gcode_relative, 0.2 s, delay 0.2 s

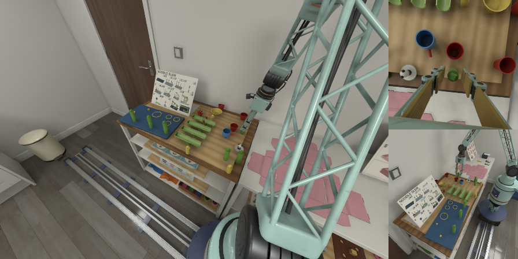R 561 -369 86, 13 11 -99, 62 -79 -1, 50. Base. Head -20 43. Camera 58 181 666, 69 -25 -68, -34 -94 0

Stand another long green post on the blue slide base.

G91 G1 X0.0 Y0.4 Z-0.2
